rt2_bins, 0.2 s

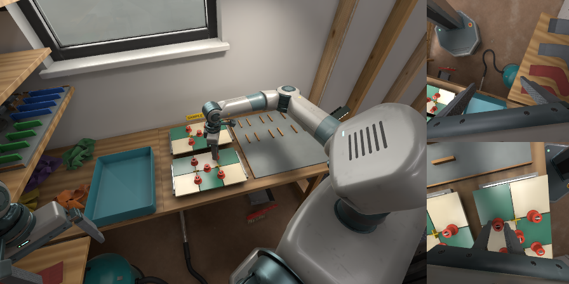R 606 -114 78, 0 0 -100, -66 75 0, 35. L 435 479 315, 0 0 -100, 0 100 0, 128. Base. Camera 88 289 817, 56 -43 -70, -65 -75 -6

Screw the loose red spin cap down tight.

0 128 128 128 128 128 128 207 128 128 128 128 128 128 0 128 128 128
